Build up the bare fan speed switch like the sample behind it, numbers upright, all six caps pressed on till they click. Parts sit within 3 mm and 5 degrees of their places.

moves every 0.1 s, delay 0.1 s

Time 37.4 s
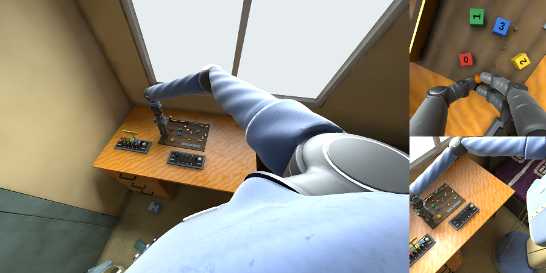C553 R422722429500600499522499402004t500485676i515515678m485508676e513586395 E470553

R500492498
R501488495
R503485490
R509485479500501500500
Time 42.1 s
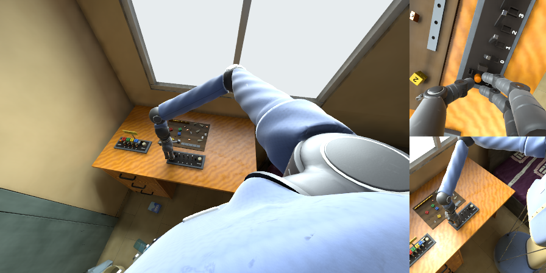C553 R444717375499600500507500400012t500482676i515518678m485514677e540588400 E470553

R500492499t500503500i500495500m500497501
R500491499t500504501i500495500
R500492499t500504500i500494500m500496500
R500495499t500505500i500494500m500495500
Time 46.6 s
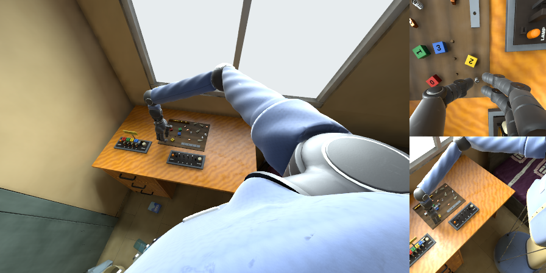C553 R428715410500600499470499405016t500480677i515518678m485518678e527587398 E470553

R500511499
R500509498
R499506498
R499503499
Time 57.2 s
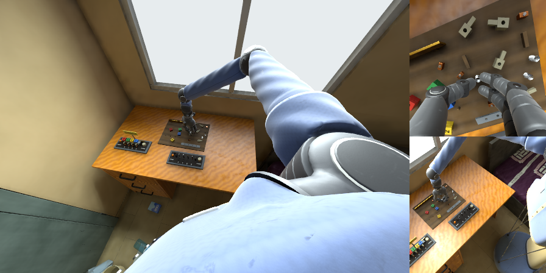C553 R473722429500600499582500442005t500485677i515514679m485512678e558571404 E470553

Rt500502500i500497499m500500499
Rt500505499m500500499
hold
Ri500496499
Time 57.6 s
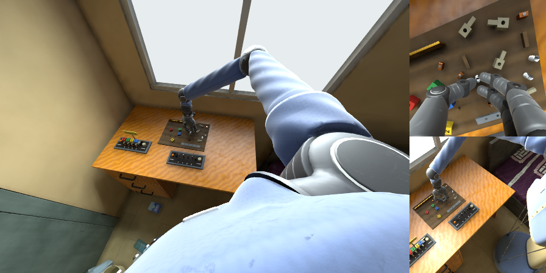C553 R473722429500600499582500442003t500485677i515513679m485509677e558571404 E470553

Rt500502499
hold
hold
R500497499
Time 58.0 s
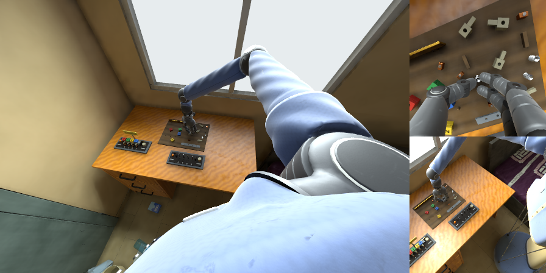C553 R473722429500600499582500442003t500486676i515513679m485509677e558571404 E470553

R500494499
R499490496501501500500
R498487490501503500500
R496485477500507500500
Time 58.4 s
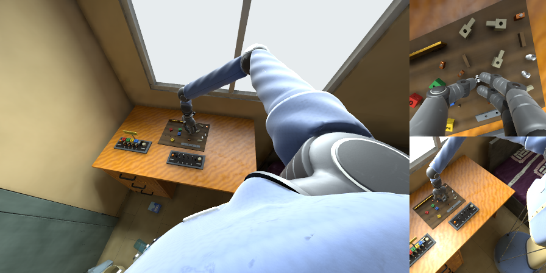C553 R473719428500600500581500441003t500486676i515513679m485509677e559570404 E470553

R494483463500512500500
R492482449500516500500
R491482441499519500500e502500500
R491483438499520499500
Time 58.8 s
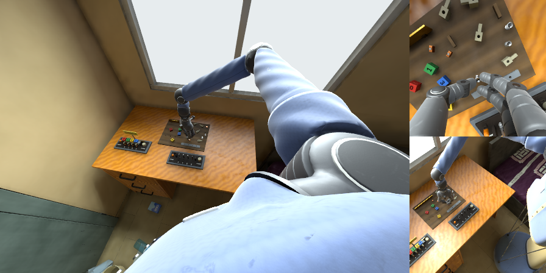C553 R471712410499600501568501426003t500486676i515513679m485509677e563568404 E470553

R490484437499521499500
R490486438499520500500
R491489442499519500500
R492492454499516500500e488505500
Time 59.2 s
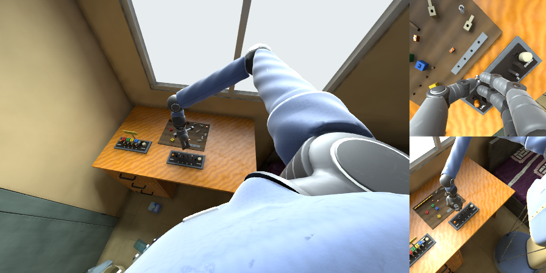C553 R467706384499600500542501409003t500486676i515513679m485509677e561570404 E470553

R494496465499511499500e488505500
R497498478499506499500e494505500
R499500489500503500500
R499499496
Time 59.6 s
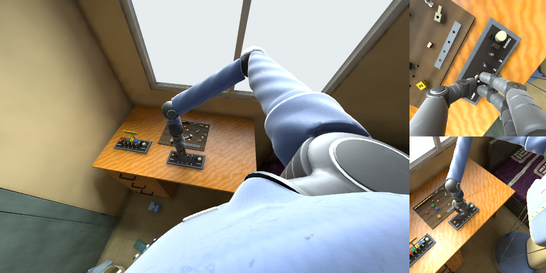C553 R465704371500600500528500404003t500486676i515513679m485509677e556572404 E470553

R499499498
R499499499499500500500
hold
hold
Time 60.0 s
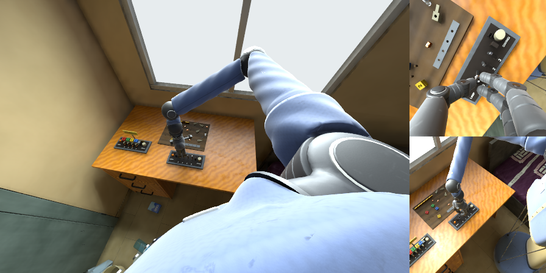C553 R465704371499600500527500404003t500486676i515513679m485509677e556572404 E470553

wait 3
R500501498
R499503499501501499500
R499504499
R499503499
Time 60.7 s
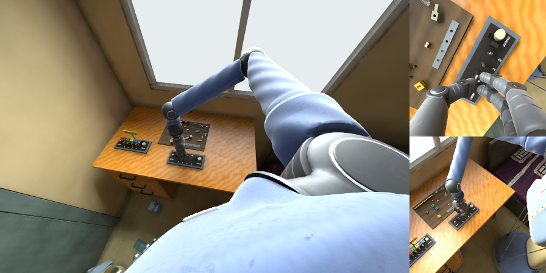C553 R464705371500600500527500404003t500486676i515513679m485509677e555573404 E470553

R500504498
R500506498
R500509498
R500512499
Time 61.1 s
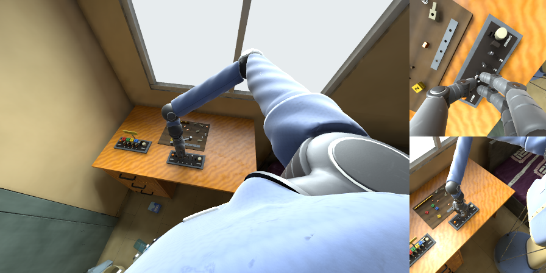C553 R464708371500600500526500404003t500486676i515513679m485509677e555574403 E470553

R500514499
R500514499
R500511499
R500508499
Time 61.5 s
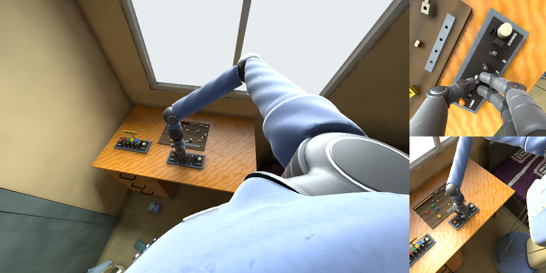C553 R465714371501600500526500404003t500485676i515513679m485509677e554579403 E470553

R500505498
R500503498
R500501499
hold
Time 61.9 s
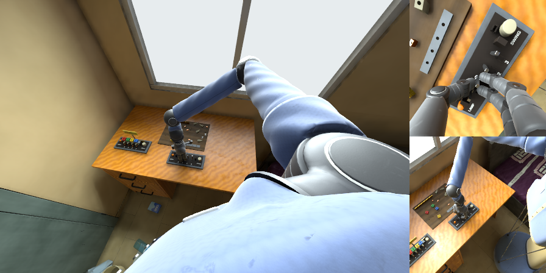C553 R465717371500600500526500404003t500485676i515513679m485509677e554581402 E470553

hold
Ri500497499
Rt500501500i500499500
Rt500499500i500501500m500501500
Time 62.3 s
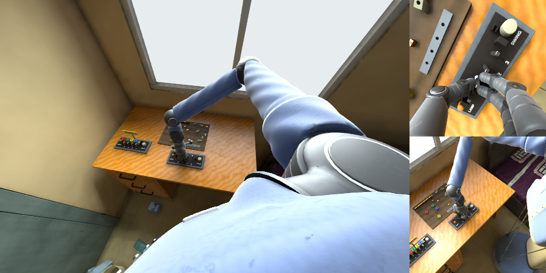C553 R465718371500600500526500404003t500485676i515513679m485509677e554581402 E470553

Rt500498500i500502500m500502500
hold
hold
R499498499
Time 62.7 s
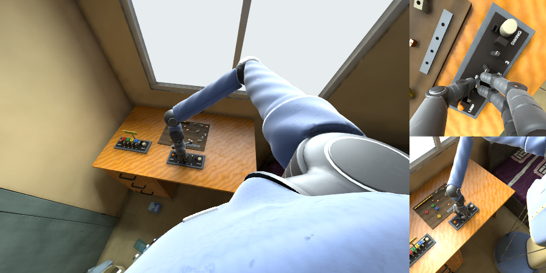C553 R465718371500600500526500404007t500483677i515515679m485511677e554581402 E470553

R499492499t500501500m500502501
R500485499m500503501e503489502
R500477498i500500499
R500473498
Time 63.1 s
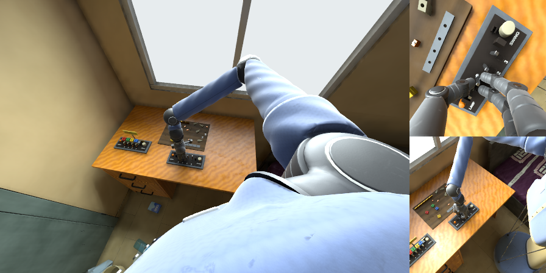C553 R465715371500600500526500404007t500484677i515515679m485513678e554579403 E470553

R501475501500498500500
R505480506500496500500t500496500i500504500m500505500
R512487514500492500500
R519493524500486500500
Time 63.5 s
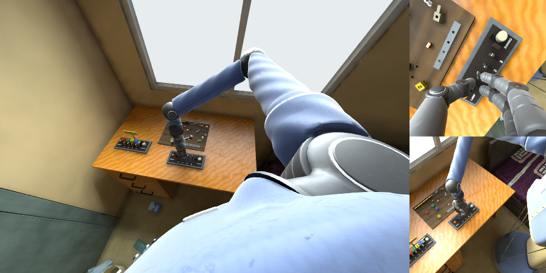C553 R466705372500600500529501404009t500483677i515516678m485515678e557572404 E470553

R526499534500481500500e529486499
R532502541500478499500e533487498
R534505543500476500500e535491496
R534508543500475500500
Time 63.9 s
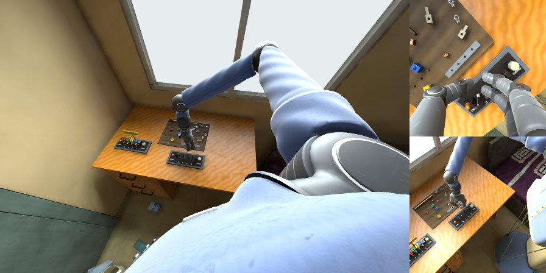C553 R477704387500600500554500416016t500480677i515519678m485518678e570567403 E470553

R533508544500475500500
R534509544501476500500
R533510542501476500500e520494496
R531510538501478500500
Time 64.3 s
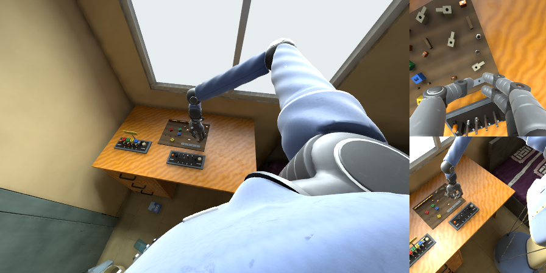C553 R492708407500600500581500442016t500480677i515519678m485519678e583564401 E470553

R525508532501482500500
R518506523500486500500
R511503513501492500500
R505501506501496500500
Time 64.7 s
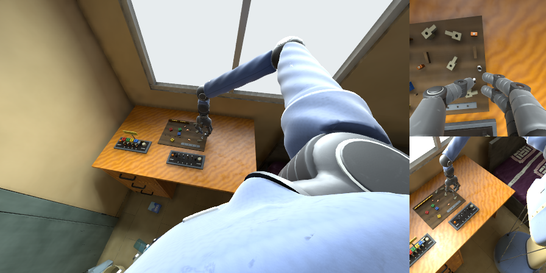C553 R503713421500600499594500467016t500480677i515519678m485519678e588562400 E470553

hold
hold
hold
hold
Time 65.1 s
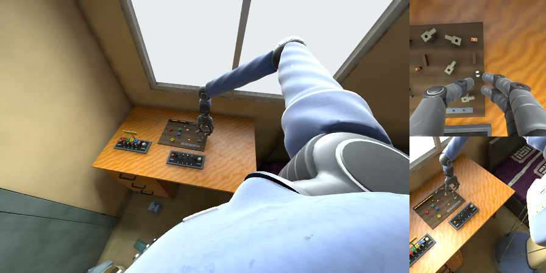C553 R504714423500600500596500470016t500480677i515519678m485519678e589562400 E470553

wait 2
R500502499
R500506500
R500510500
R500511499
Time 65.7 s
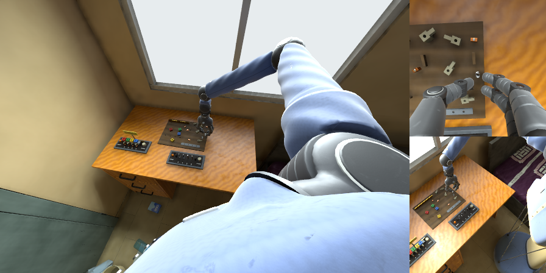C553 R504715423500600500595500470016t500480677i515519678m485519678e588563400 E470553

R500511499
R499508499
R499504499
R500502499
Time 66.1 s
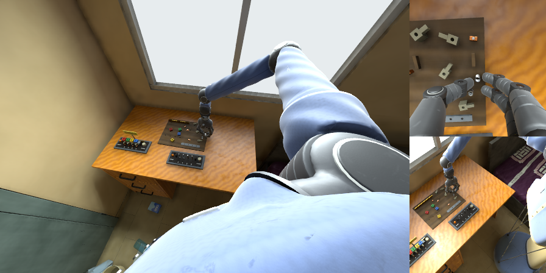C553 R505721424500600500595500470016t500480677i515519678m485519678e587566400 E470553

hold
R500499498
Rt500504500i500496500m500496500
Rt500505500i500495500m500495500
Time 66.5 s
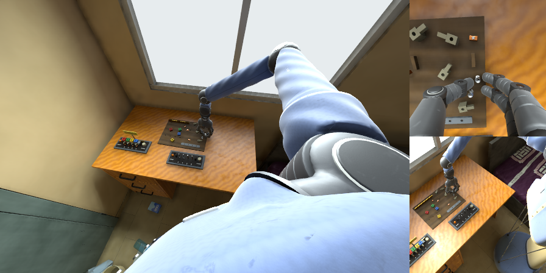C553 R505722424500600500595500470016t500480677i515519678m485518678e586567400 E470553

Rt500505500i500495500m500495500
Rt500505500i500495500m500495500
Rt500502500i500498500m500495500
Rt500499500i500500499m500495500
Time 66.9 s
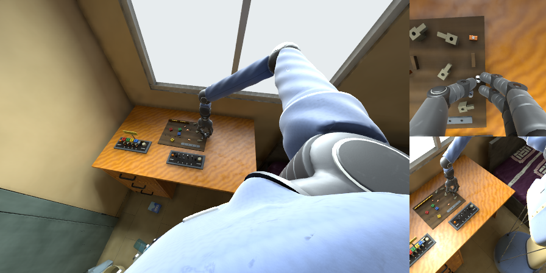C553 R505722424500600500595500470005t500486677i515514679m485512678e586567400 E470553

Rt500502499i500498499m500499500
Rt500505498i500496499m500499499
hold
hold
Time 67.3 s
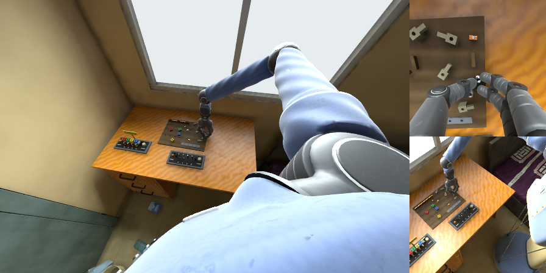C553 R505722424500600500595500470003t500487676i515514679m485509678e586567400 E470553

R499494499t500503499i500495498
R499489498
R498483496500502500500
R496480493500504500500e500490501
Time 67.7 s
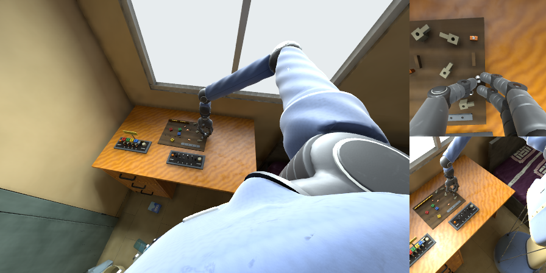C553 R504719423500600500595500470002t500487676i515514679m485509677e587566400 E470553

R490480483500508499500e499491501
R484482472500514499500e496500501
R477483463500519500500e492501502
R474485456500522500500e488503503
